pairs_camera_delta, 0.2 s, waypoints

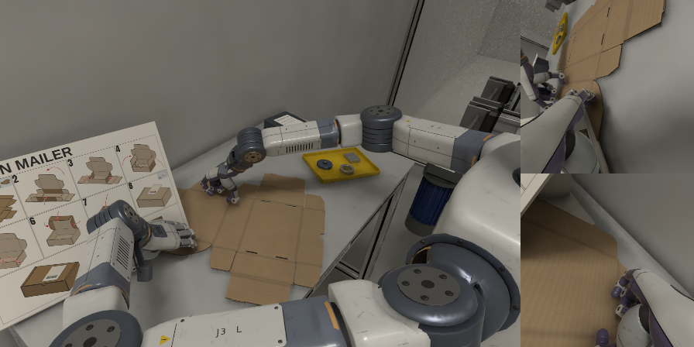R -114 76 1047, 3 85 53, -86 -25 45, 30, tips 16 17 107, 15 81 108, 6 44 74, -10 41 66, -22 39 59. L -235 204 848, -31 64 70, -79 24 -57, 96, tips 15 36 106, 18 -132 105, 3 -131 107, -13 -131 104, -31 -125 83. Base. Camera 675, 7 -82 -57

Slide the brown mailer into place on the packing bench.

R: position x=+16 y=+20 z=-11 rotation rx=-0.8 ry=+2.4 rz=-0.1 grip=-1 thumb thumb_x=+0 thumb_y=-1 thumb_z=+0 index index_x=+0 index_y=-4 index_z=+2 middle middle_x=+0 middle_y=+0 middle_z=+0 ring ring_x=+0 ring_y=+0 ring_z=+0 little little_x=+0 little_y=+0 little_z=+0 | L: position x=+3 y=+17 z=-7 rotation rx=-1.8 ry=+1.3 rz=+2.8 thumb thumb_x=+0 thumb_y=+0 thumb_z=+0 index index_x=+8 index_y=+7 index_z=+6 middle middle_x=+2 middle_y=+1 middle_z=+2 ring ring_x=+0 ring_y=+0 ring_z=+0 little little_x=+0 little_y=+0 little_z=+1 | base forward=+0 left=+0 turn_left=+0.0
